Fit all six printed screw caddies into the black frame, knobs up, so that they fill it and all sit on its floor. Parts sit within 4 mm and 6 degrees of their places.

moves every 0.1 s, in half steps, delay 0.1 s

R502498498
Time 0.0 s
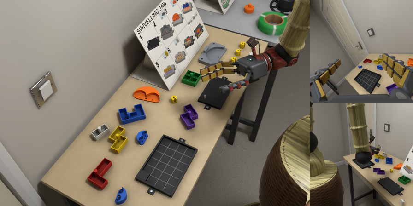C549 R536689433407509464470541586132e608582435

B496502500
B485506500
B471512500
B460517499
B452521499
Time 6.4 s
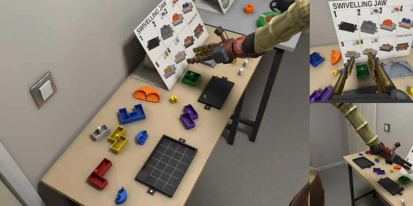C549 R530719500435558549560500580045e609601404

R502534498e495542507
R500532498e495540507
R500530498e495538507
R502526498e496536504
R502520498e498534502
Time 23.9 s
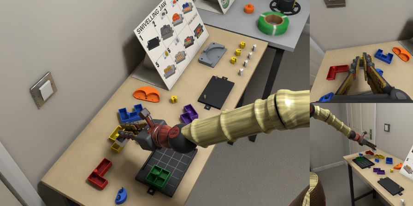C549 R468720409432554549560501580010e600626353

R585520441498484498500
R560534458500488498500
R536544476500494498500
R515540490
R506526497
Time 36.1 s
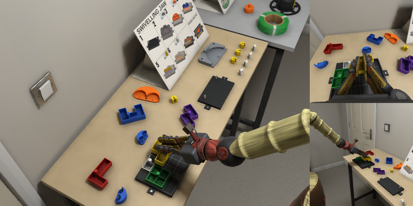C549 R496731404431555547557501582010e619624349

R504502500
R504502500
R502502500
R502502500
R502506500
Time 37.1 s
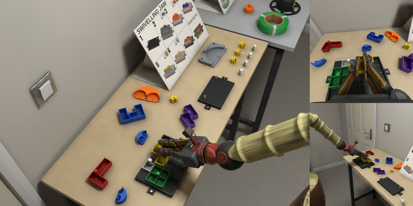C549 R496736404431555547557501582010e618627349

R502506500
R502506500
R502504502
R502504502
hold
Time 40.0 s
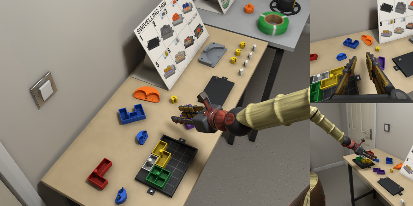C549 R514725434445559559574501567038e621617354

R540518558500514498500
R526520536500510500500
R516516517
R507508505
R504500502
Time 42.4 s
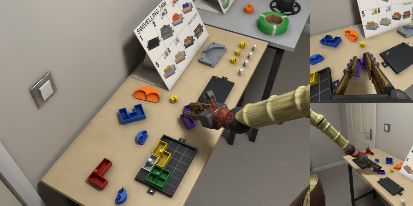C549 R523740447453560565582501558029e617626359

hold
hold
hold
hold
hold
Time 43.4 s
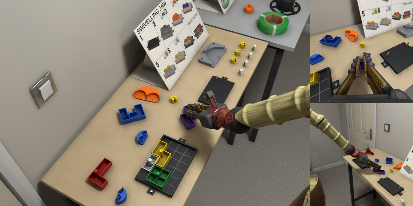C549 R523740447453560565582501558010e616626359

R502466500
R502446498500498502500
R499434492500496500500
R487430471498484500500
R475438448498472500500
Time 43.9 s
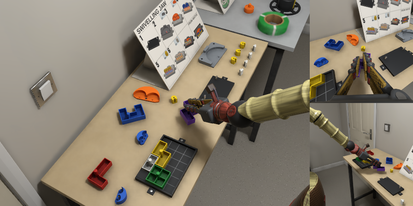C549 R523730447452559565581501559010e620620357

R469456435500466500500
R469474431500464500500
R474488444500470500500
R482494460498478500500
R489498475498486502500
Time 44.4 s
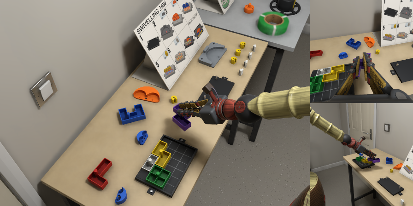C549 R515720431437560549562500579010e631621349

R495498486500490502500
R499498490
R499496490500496500500
R494498484500492500500e506516497
R489498475498486500500e504516496
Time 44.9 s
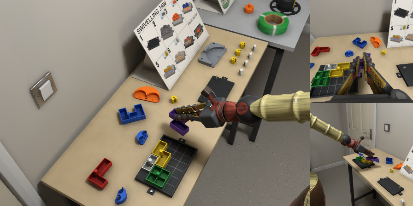C549 R512720426432560543555501584010e634627346

R487502467498482500500e498506500
R482500464500480502500e494502503
R484508461500478502500e492504505
R484516463500480502500e491506507
R487528469500484502500e483508512
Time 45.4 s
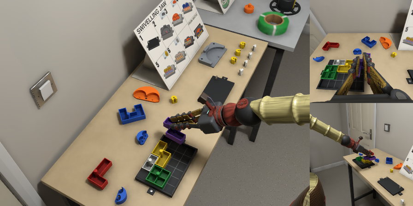C549 R508722418427560532541501591010e634629346

R494538477500488502500e478508516
R499532488
R504518498500498500500
R504506500
hold
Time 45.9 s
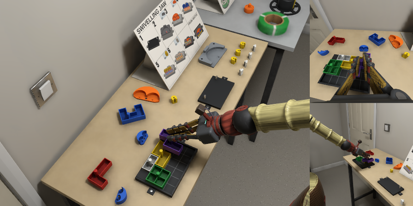C549 R506731413424559525532501595010e631631349

hold
hold
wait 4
R504498502
R504500502
R504502502
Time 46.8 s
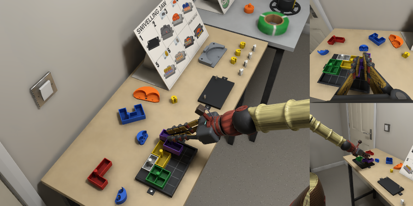C549 R506731413424560525532501595010e630630349

R504502502502500498500
R506502499
R504500500
R504500500
R502502500
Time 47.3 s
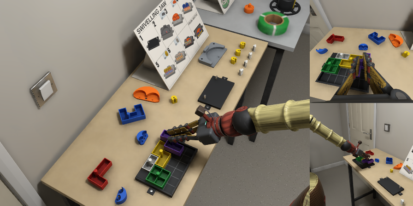C549 R506732413424560526532500595010e630631349

R502504500
R502504500
R502504498
R502504498
R504506498
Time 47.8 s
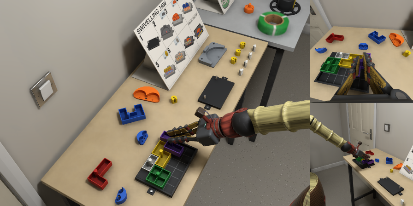C549 R506734413424560525532500595010e629631350

R504506500
R502506500
R502506500
R502506500
R504506502
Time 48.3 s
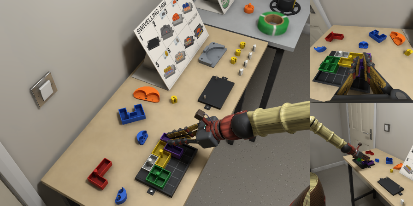C549 R506737413424560525532500595010e627631351

R504506502
R502504502
R502502502
R502500500
hold
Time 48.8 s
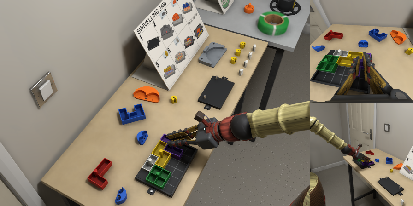C549 R506739413424560525532500595010e626632352

hold
hold
hold
R502498500500500502512
hold
R502498500500500500500
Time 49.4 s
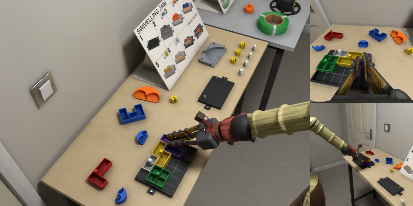C549 R506739413424560526532500595010e626632352

hold
hold
hold
hold
hold
R504484500
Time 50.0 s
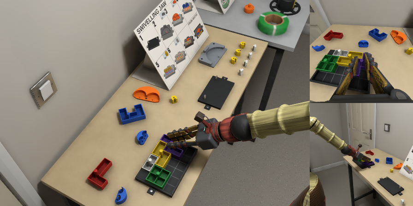C549 R506739413424560526532500595022e625631352

R502468502
R493450509500504500500
R480440518500506500523
R457446536500512502500
R439462552500518502500e454500523
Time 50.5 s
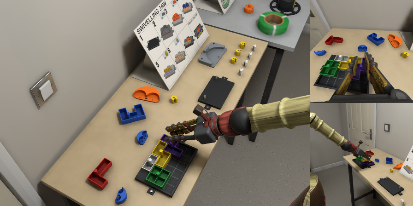C549 R504730415425560527534500594022e625625352

R439480552500520502500
R448490543502516502500
R469494531502512502500
R482492520502508504500
R491494511502506502500
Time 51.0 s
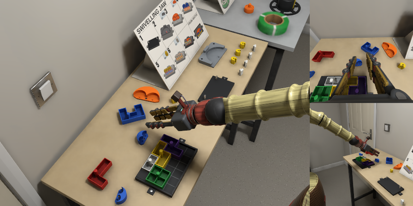C549 R489726427429559538548500588038e616630357

R495496507
R491494509500504502500
R483498516500506502500
R472498525500508502500
R461498534502512502500
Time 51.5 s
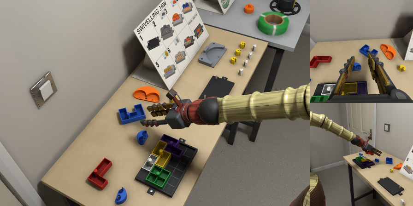C549 R485725430430558542552500586045e614636357

R450500543502516502500
R439502552502520504500e433540529
R439506552502520504500e427536532
R450514545502518502500e430534527
R467518531502512502500e448530521
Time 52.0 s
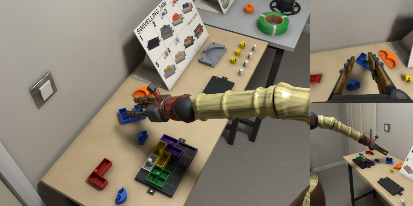C549 R470727443437557552564500577046e598643364

R485516516502506502500e469524513
R498508504e483516508
R502500500e488510503
Re490506503
hold
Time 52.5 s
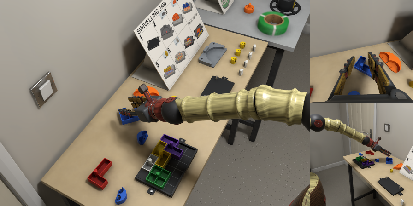C549 R464731447440556556568500573045e592647367

hold
hold
hold
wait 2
R504504500500502502484
R504516500e492518505
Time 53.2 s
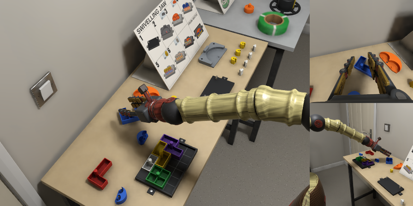C549 R464732447440556556568500573045e592647367

R502528500500500502500e487520507
R502530500e485520508
R504526500500500502500
R504512500
hold
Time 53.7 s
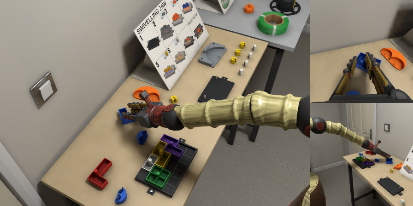C549 R464739447439555557569501573029e590652367

hold
hold
R502498500498500500470
hold
hold
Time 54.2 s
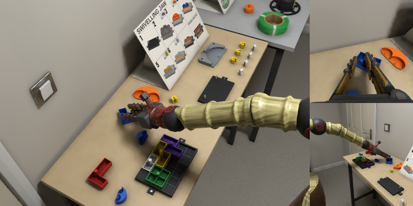C549 R464740447439555557569501573029e591653367

hold
hold
hold
hold
hold
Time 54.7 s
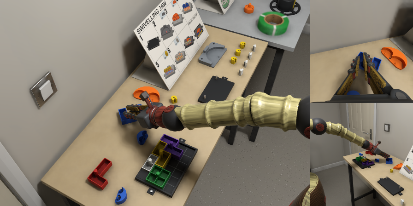C549 R464740447439556556569502573011e590653367

hold
hold
hold
hold
R504484500
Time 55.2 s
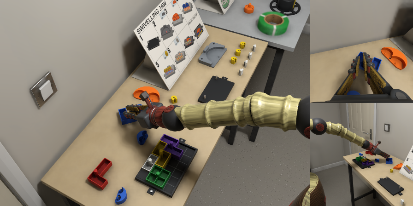C549 R464740447439556556569502573010e590653367

R504470500
R504448500
R508434495500498500500
R520426482500490500500
R539434464500484500500
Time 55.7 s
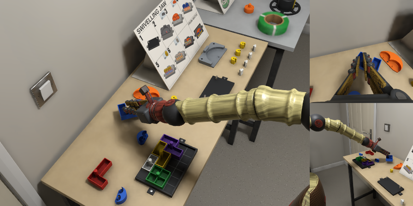C549 R465730447438555556568502573010e592645367

R561448448500476500500
R574464434500468498500
R581480427498464498500
R583492425498464498500
R586500421498462498500
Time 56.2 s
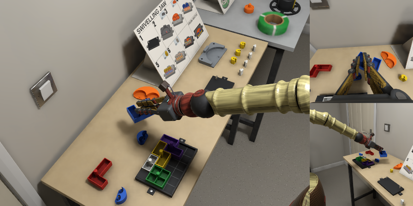C549 R481718432427555540549501587010e612632359

R588500417498462498500
R590502417498462500500
R590506417500462500500
R587516423500464498500
R576524432498468498500
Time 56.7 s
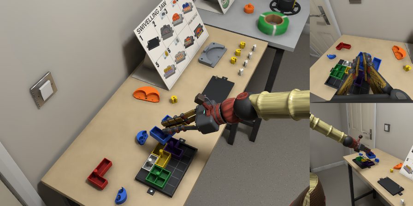C549 R504719410417554514517501599010e634630347

R553536450498476498500
R531546471498486500500
R515540488498494500500
R508528495
R504510500
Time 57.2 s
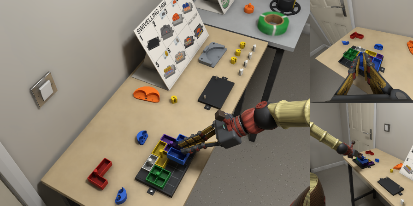C549 R516729399416555498499501600010e638630344

hold
R504496500
hold
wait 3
R504498500
hold
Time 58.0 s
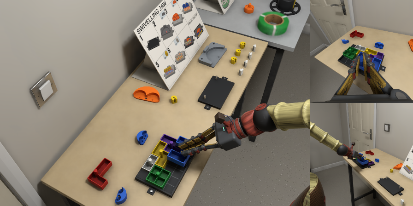C549 R516731399417555498499501600010e637630345

hold
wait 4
R502498502
R502502504502498498500
R502504504
R502502502
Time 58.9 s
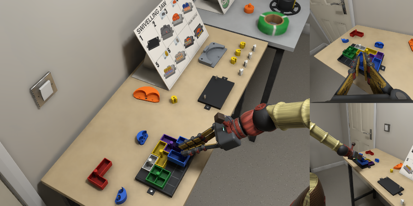C549 R516732399417556498498501600010e636630346

R504502500
R504502500
R502504500
R502504500
R502504500
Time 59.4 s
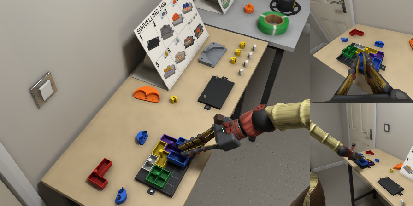C549 R516733399417556498498501600010e635630347

R502506500
R502506498
R502506498
R504506500
R504506500
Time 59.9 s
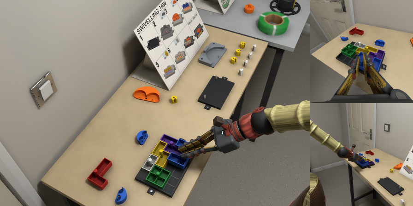C549 R516736399417556498498500600010e634631348

R504506500
R502506502
R502506502
R504504502
R504502500
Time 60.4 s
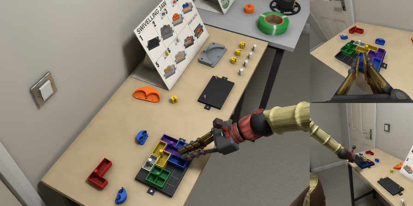C549 R516739399417556498498501600010e632631349

hold
R502498500
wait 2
R504498500500500500512e496496504
Re496496504
hold
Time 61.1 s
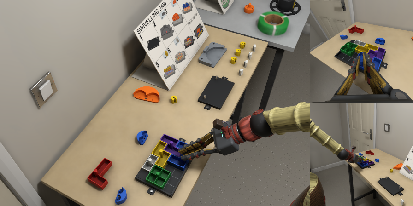C549 R516739399417556498498501600010e632631350

hold
hold
R502496500
hold
hold
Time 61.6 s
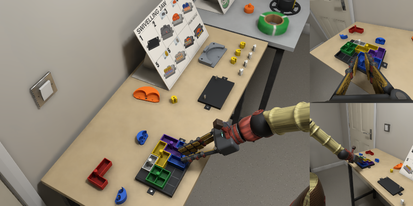C549 R516739399417556498498501600023e631631350

hold
hold
R502484500
R500468500
R488448499500494500500
R470436497500486500523
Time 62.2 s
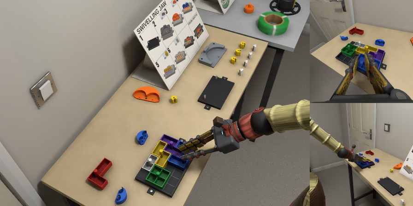C549 R516735399417556498498501600023e632629349

R437446492500474500500
R410464489498462500500
R402484488498458500500
R404494488500458502500
R410494485500458504500
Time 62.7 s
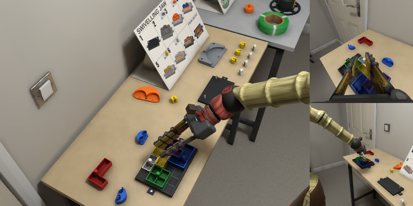C549 R494726397422557473468501595031e617625361

R414494487500460502500
R416494488500462502500
R416496488498464502500
R421496490498466502500
R423496490500466504500
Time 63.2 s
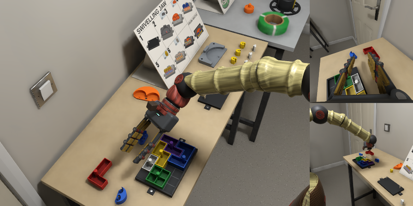C549 R470725393437557447436501577046e592634377

R427496491500468504500
R433498491498472502500
R435498493498474502500
R439498492500474502500
R447504493500476502500
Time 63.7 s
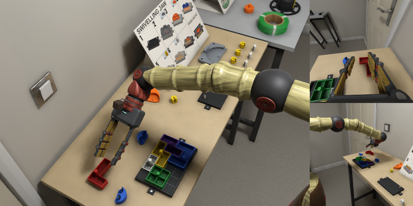C549 R449726391455556430416501555046e569651387

R453510495500480502500
R467514495498486502500
R483512496498492502500
R496506496
hold
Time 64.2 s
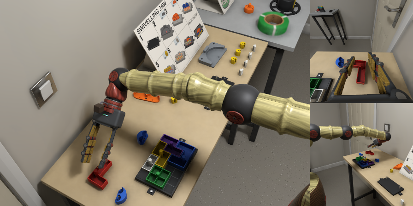C549 R439730390466556424409501541046e554668392

hold
hold
hold
hold
hold
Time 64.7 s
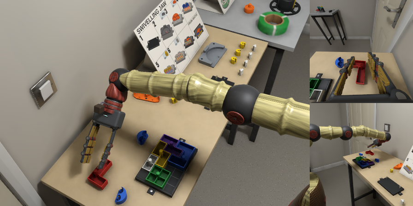C549 R439730390466556424409501542046e554668392

hold
hold
hold
R506494499
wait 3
R504500498500500500484
R504508498
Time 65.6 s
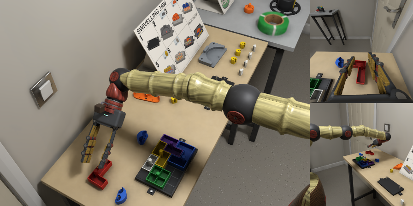C549 R440730390465556424409500542046e554668392

R504520498
R502528498502500500500
R502528498
R504522498
R506516499
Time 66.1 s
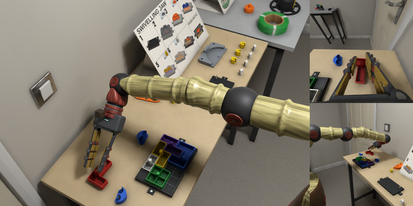C549 R439736389466556425409500542029e553671392

R504508500
hold
R504496500
R504494500500500500470
hold
hold
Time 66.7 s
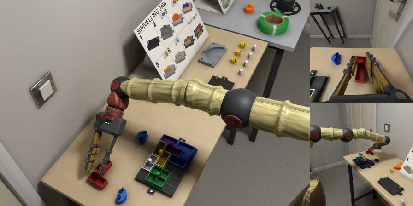C549 R439739389466556425409500542030e553672392

hold
hold
hold
hold
hold
